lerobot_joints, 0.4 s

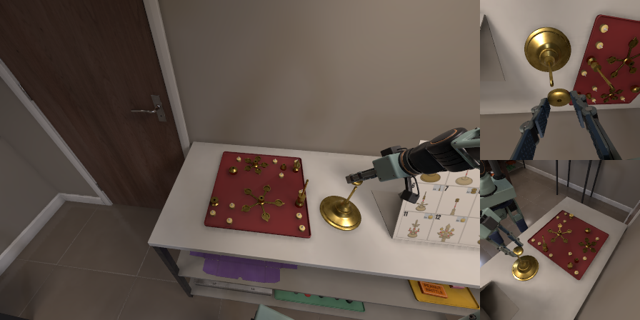R joints 50 25 41 116 16 25 -65, 550 -30 218, 41 30 -86, -59 81 0, 43. Torso joints 408. Camera -4 166 727, 66 27 -70, 38 -93 0
{"j1.pos": 50.1, "j2.pos": 25.1, "j3.pos": 41.1, "j4.pos": 116.3, "j5.pos": 16.4, "j6.pos": 25.4, "j7.pos": -64.7, "grip.pos": 31, "t1.pos": 407.5}

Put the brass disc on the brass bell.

{"j1.pos": 51.6, "j2.pos": 26.1, "j3.pos": 40.9, "j4.pos": 116.5, "j5.pos": 16.6, "j6.pos": 24.9, "j7.pos": -66.0, "grip.pos": 25, "t1.pos": 407.6}
